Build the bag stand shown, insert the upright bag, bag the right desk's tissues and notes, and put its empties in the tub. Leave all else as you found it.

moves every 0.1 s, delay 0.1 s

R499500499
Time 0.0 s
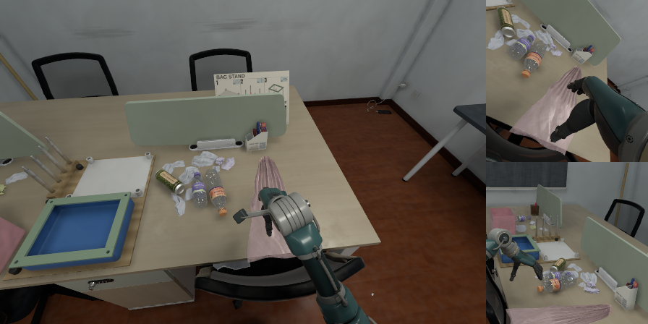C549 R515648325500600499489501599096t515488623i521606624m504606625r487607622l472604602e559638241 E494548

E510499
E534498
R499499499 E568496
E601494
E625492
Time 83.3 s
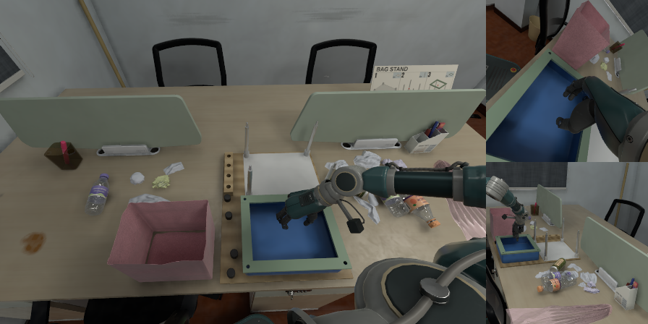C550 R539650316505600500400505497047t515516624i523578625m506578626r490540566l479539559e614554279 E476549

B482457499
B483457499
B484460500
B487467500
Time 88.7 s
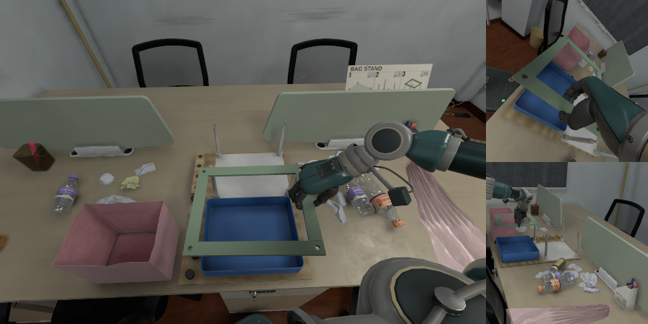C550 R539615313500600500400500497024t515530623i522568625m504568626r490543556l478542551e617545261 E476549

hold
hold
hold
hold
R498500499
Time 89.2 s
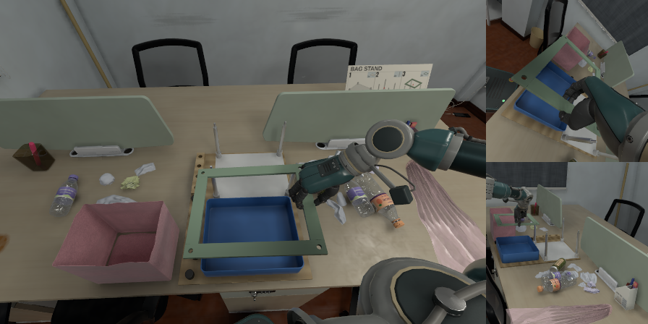C550 R539614313500600500400500497024t515530623i522568625m504568626r490543556l478542551e617545261 E476549

hold
R498499499t503534485
R498499499500500501500
hold
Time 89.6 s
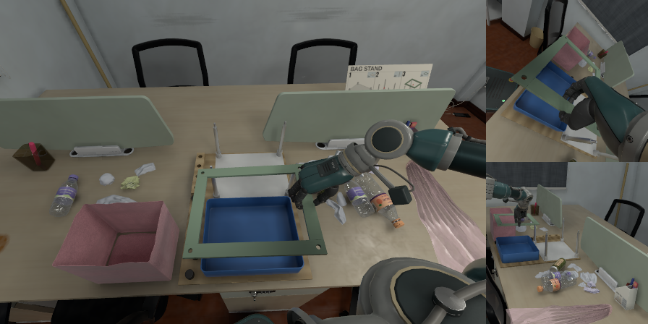C550 R539615313500600500400500497024t515530623i522568625m504568626r490543556l478542551e617545261 E476549

hold
R499499508500499501500
R500499518
R500499532501499501500
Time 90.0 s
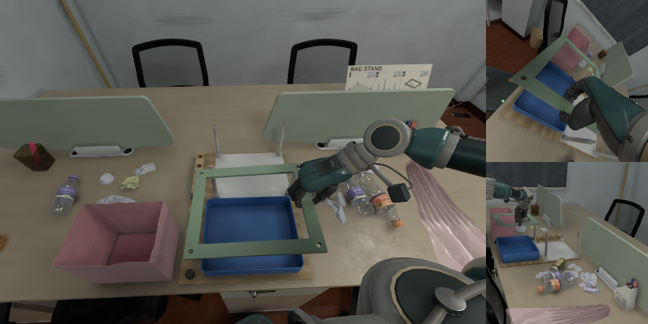C550 R539615316499600500400499496024t514530623i522568625m504568626r490543556l478542551e617545262 E476549

R500500541501499501500
R500500549501498501500
R501500553
R501500554
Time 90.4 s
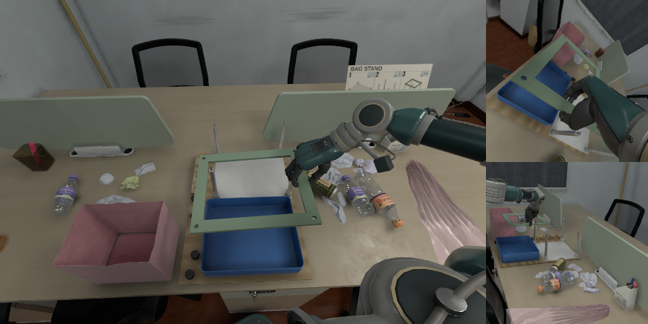C550 R540615333499600501400499494024t514530623i522568625m504568626r490543556l478542551e615550273 E476549

R501501554
R501501554
R501501554m501478489
R501501553
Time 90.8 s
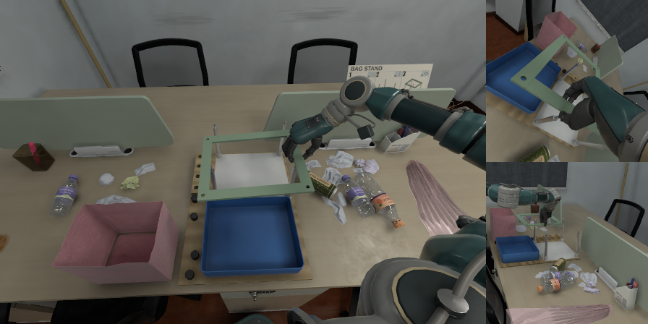C550 R540616355499600500400499494024t514530623i522568625m505568626r490543556l478542551e608558289 E476549

R501501551t503533486e472510537
R501501546
R501501540
R500504530
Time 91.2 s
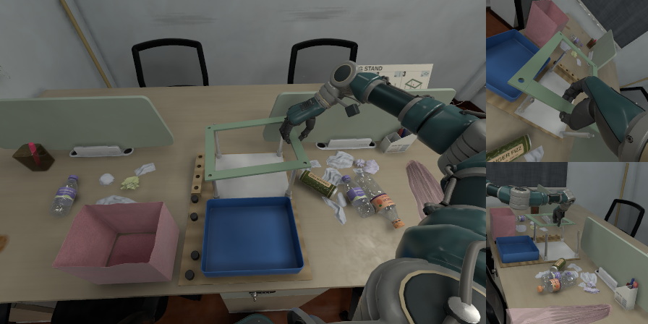C550 R541617375499600500400499493024t513529623i523567625m507568626r490543556l478542551e597563303 E476549

R500505521
R500507511t505534485
R500507504
hold
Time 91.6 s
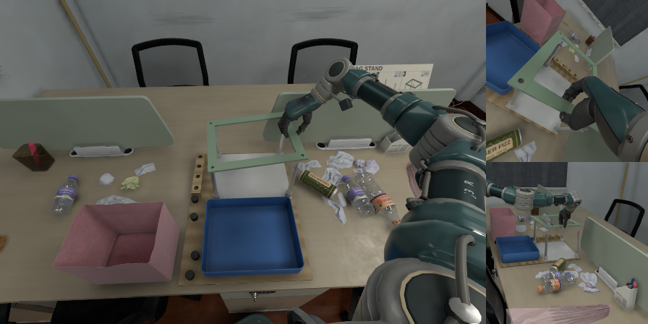C550 R541620384499600501400499494024t513529623i523567625m507568626r490543556l478542551e589565311 E476549

R500501498
R499499498
Rt506534486
hold
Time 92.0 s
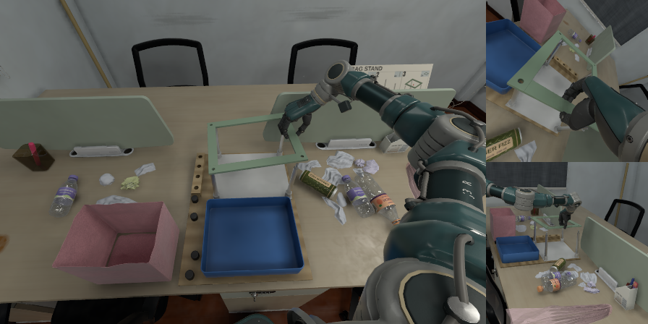C550 R541621384499600501400499494024t513529623i523567625m507568626r490543556l478542551e589566311 E476549

hold
hold
hold
R500498497
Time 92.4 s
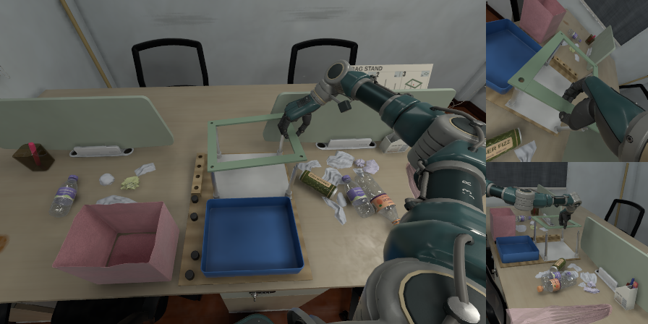C550 R541621384499600501400499494024t514529624i523567625m507568626r490543556l478542551e589566311 E476549

hold
Rt506534485
hold
hold
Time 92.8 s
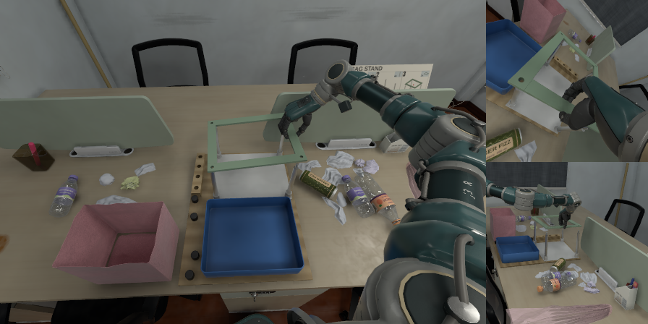C550 R541621384499600501400499493024t514529623i523567625m507568626r490543556l478542551e589566311 E476549

R499499498500501501500
R499500498501503501500
R500500498501504501500
R500501498501504500500
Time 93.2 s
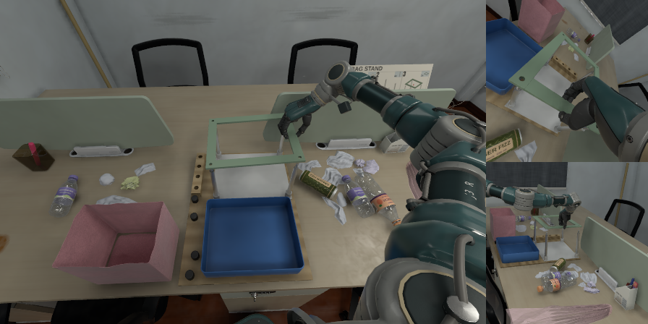C550 R541621384499600502400499496024t515529624i523567625m507568626r490543556l478542551e590566310 E476549

R499503498501503499500
R498505498501502498500
R498506498501501498500
R498505498500500498500t505531487i499482494m498480490
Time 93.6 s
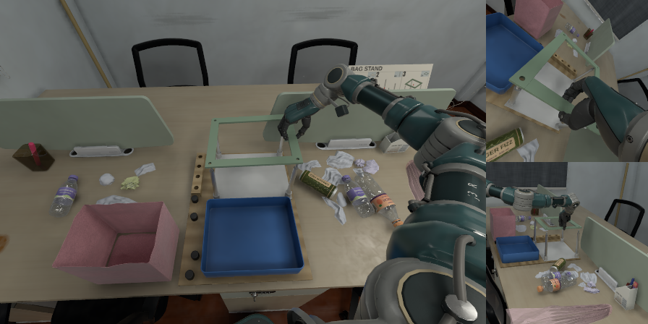C550 R541623384501600503400501500024t515529624i523567625m507568625r490543556l478542551e591566309 E476549

R498503498t504525492i499486496m498484493r500500499
Rt503520494i499488497m498486494
Rt502517495i499490497m499488494
Rt501515496i499492497m499490495
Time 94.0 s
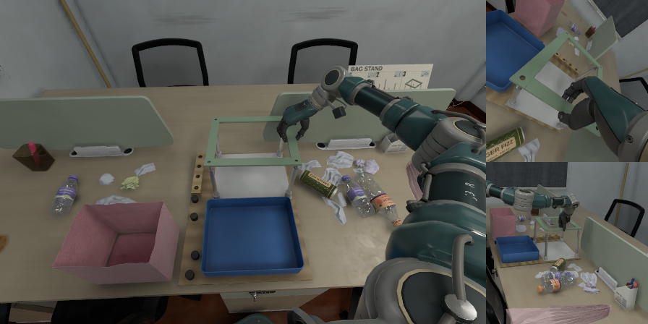C550 R541625384503600502400503500025t516528624i524567625m506567625r490543556l478542550e590566310 E476549

Rt501514497i499493498m500491496
Rt501517496i499492498m499490496
Rt502523493i499489497m500487495
R500499499501499500500t502525492i499488497
R500499499501497500500m500486494
R500499498500496500500t502523493
R499498498500495500500
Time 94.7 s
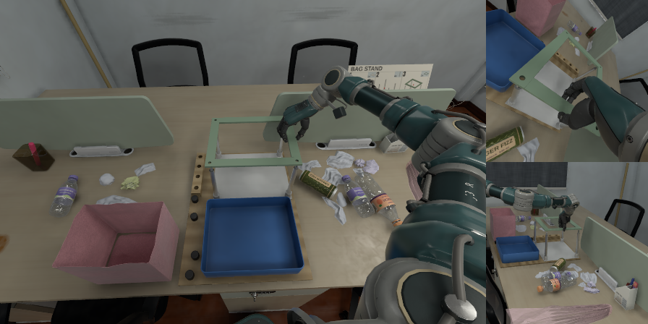C550 R541625384503600503400503498025t516528624i524567625m506567625r490543556l478542550e590566310 E476549

R499498499500495500500t501521494i498489497m499487495
R500498499500494500500t501520494m499488495
R500499499500495500500t500519494i499490497
R500499498500496500500
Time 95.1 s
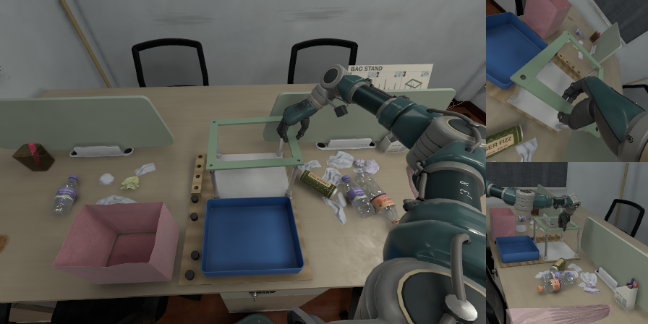C550 R541625384503600503400503491025t516527624i524567625m506566625r490543556l478542550e588567311 E476549

R499499498500499500500t500519495m500489496
R499498498500503500500t500520494i499489497m500488495
R500498498500505501500t500521494i498488497
R500499498500505501500
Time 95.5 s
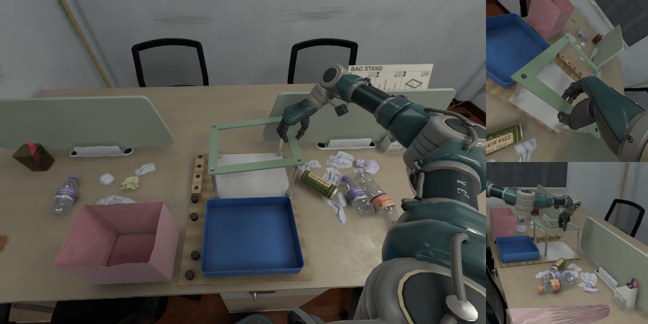C550 R541625384504600503401504489025t516527624i524567625m506567625r490543556l478542550e588567311 E476549

Rt500520494i498489497
hold
Rt501519495i499490497m499488495
hold
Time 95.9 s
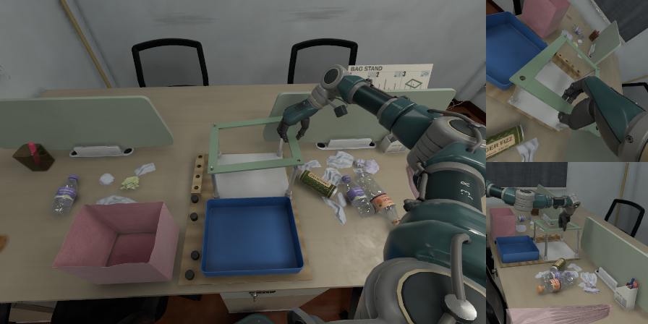C550 R541625384503600503400503494025t515527624i524567625m506567625r490543556l478542550e589567311 E476549

Rt501518495
Rm500489496
hold
R499499498500501501500t501517495i499491497
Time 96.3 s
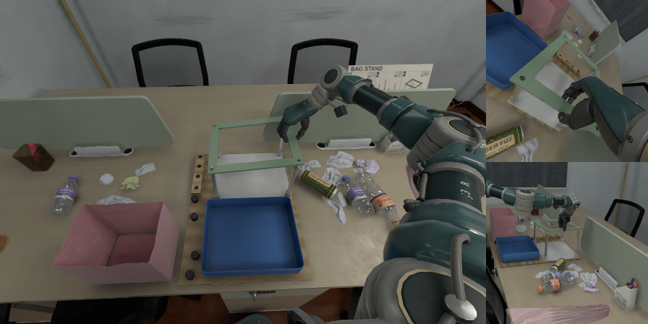C550 R541625384503600503400503494025t515527624i524567625m506567625r490543556l478542550e589567311 E476549

R499501498
R500502498500500502500
R500503498
R499503498500500503500t501519495i499490497m499488495
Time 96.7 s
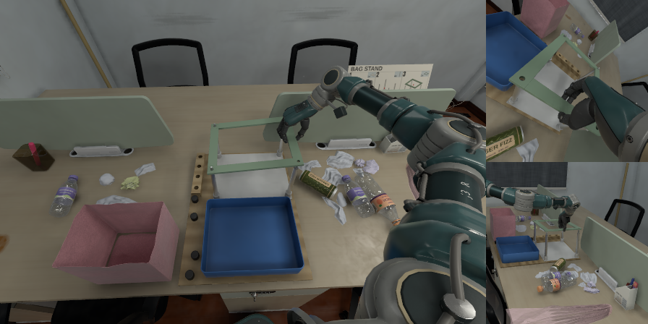C550 R541626384502600503400502494025t515527624i524567625m507567625r490543556l478542550e589567311 E476549

R499503499
R500503499500500503500t501520494i498489497
R500504498
R500505498500500503500
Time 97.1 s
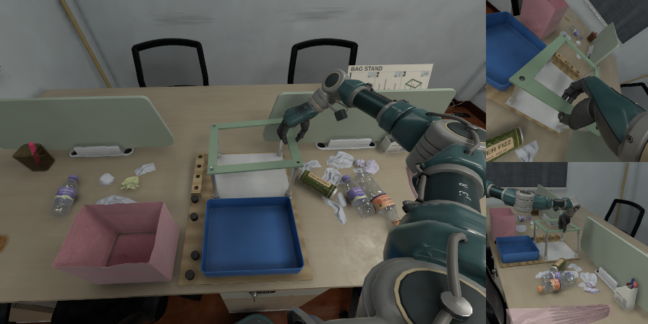C550 R541627384499600502400499494025t515527624i524567625m506567625r490543556l478542550e589568310 E476549

R500506498500500504500
R500506499500500504500
R500506498500500503500
R499504498500500502500
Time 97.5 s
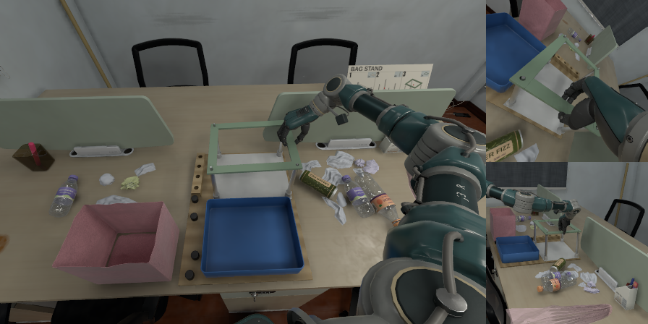C550 R541631384495600502400495494025t515527624i524567625m506567625r490543556l478542550e589570310 E476549

R499501498
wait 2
Rt501513497i499493498m500492497
Rt500503500i500498500m500498500
Rt500499500i500501500m500501500
Rt500499500i500502500m500501500
Rt500499500i500502500m500502500
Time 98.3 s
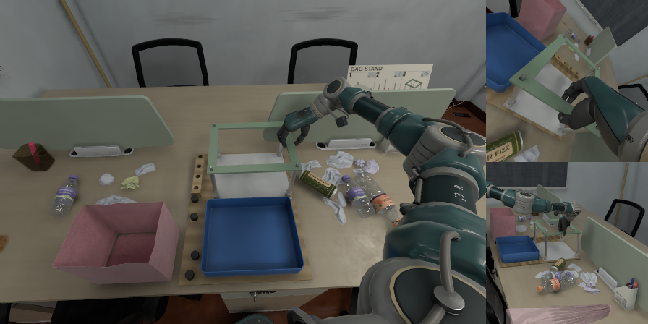C550 R541631384493600502400494494028t515525625i524568625m506568626r490543556l478542550e589570310 E476549

Rt500498500i500503500m500503500
Rt500493500i500506500m500507500r500499502l500499501
Rt500493500i500506500r500498506l501498505
Rr500499504l500499504
Rr500497504l501498504
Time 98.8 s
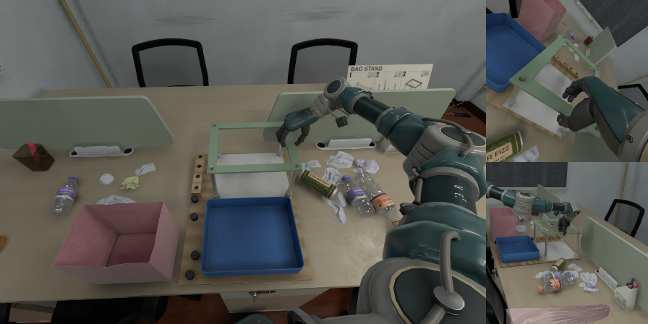C550 R541631384493600502400493494040t515520625i524574625m506575626r490541558l478540552e589570310 E476549

Rr500499505l501499504
Rm500500499l501499504
R500497498l500501503
R500489498r500500502l500500502
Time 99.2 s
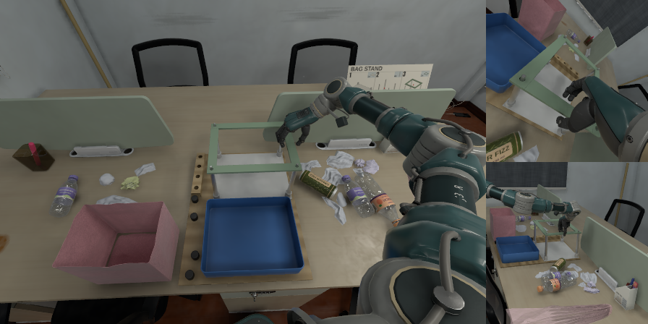C550 R541631384493600502400493494043t515518625i524576625m506576626r490540564l479539558e589570310 E476549

R500480499r500500501
R499473499e501489502
R499473498
R499478498
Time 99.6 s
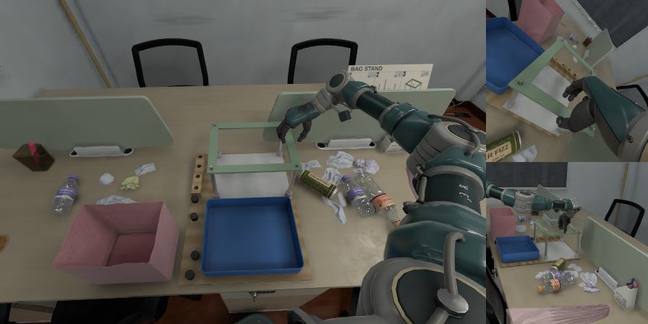C550 R541625384493600502400493494043t515518625i524576625m506576625r490540566l478539560e590568310 E476549

R500487498
R499493499
hold
R499499498
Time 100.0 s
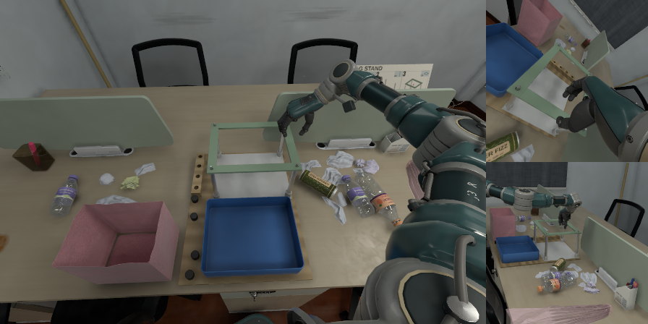C550 R542619384493600502400493494043t515518625i524576625m506576625r490540566l478539560e590565310 E476549

hold
hold
hold
R495500490501501499500t500504500i500496500m500497500
R490502480501503499500t500506499i500497500m500498500
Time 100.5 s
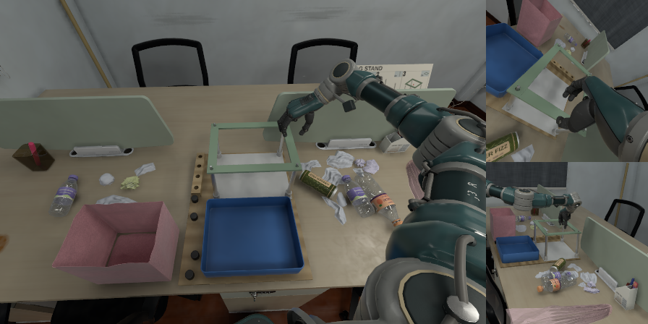C550 R541619384493600502400493494043t515518625i524576625m506576625r490540566l478539560e591565310 E476549

R483503466501505499500t501518496i499492498m500493498r500501498l500501498
R478504457501507500500t500501500i500499500m501500500r500501500l501500500
R473506450502508499500t501510498i500494499m500495499r500500499l501500499
R471508448502508499500t499493502i501502501m500501501r500500501l500500501
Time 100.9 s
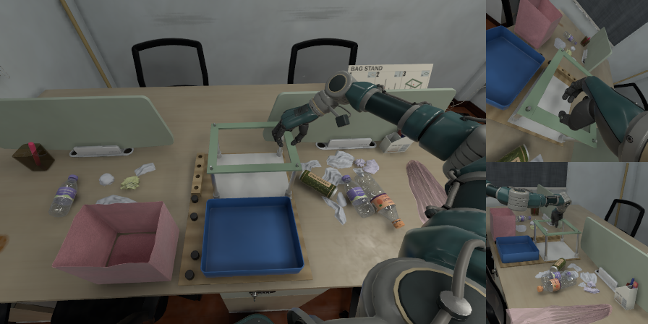C550 R534620370495600504400495502028t515528623i523570625m506571624r490541565l479539559e599563302 E476549

R468509448501508499500t500495501m500500501
R467510450501509500500r500500501l500500501
R466511451501509499500i500501500
R465512451501509499500
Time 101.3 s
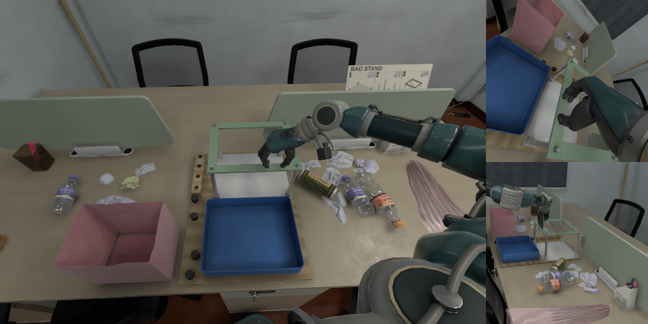C550 R522625350498600507401497514034t515523624i524571625m506571625r490540566l478539560e605560293 E476549

R463513452502509499500
R461514453502509499500
R460515455501509499500
R459516457501509499500e483518522
